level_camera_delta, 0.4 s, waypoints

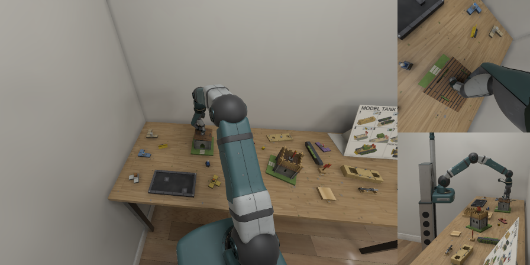R 34 636 653, 58 81 -6, -79 58 20, 0, tips 51 52 112, 20 43 117, 6 43 74. Base. Camera 1552, 0 71 70, 100 0 0

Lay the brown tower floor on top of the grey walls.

R499504500503497500500t496501501i500498498m500500500 B500500500
